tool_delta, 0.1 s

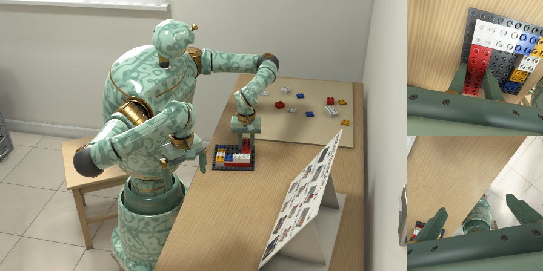R -98 910 1152, 1 100 0, -85 1 -53, 110. L 110 1097 1557, 1 100 -1, -99 1 11, 31. Base. Camera 1144, -3 56 83, 100 5 0

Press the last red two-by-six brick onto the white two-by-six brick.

R501499500 L499501500499500500510 B500500500
